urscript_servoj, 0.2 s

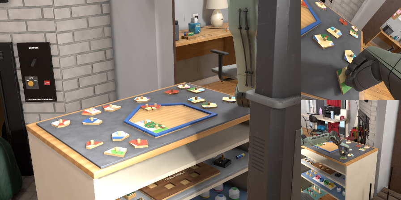R joints 59 13 97 29 -87 -50, 439 -388 45, 0 0 -100, 100 -8 0, 3, tips 20 45 149, 31 68 150, 8 67 150, -13 49 77. Torso joints 706. Base. Camera -801 851 615, 82 -48 -31, -52 -85 -5
servoj([1.0364, 0.2242, 1.6977, 0.5132, -1.5147, -0.8738])
rq_move(248)
set_thumb([0.020, 0.045, 0.149])
set_index([0.031, 0.068, 0.150])
set_middle([0.008, 0.067, 0.150])
set_ring([-0.013, 0.049, 0.077])
set_torso([0.706])
set_base([0.000, 0.000, 0.0000])

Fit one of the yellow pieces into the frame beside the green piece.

servoj([1.0238, 0.2131, 1.7556, 0.5001, -1.5418, -0.8268])
rq_move(255)
set_thumb([0.020, 0.048, 0.148])
set_index([0.030, 0.066, 0.150])
set_middle([0.008, 0.067, 0.149])
set_ring([-0.013, 0.049, 0.076])
set_base([0.000, 0.000, 0.0005])
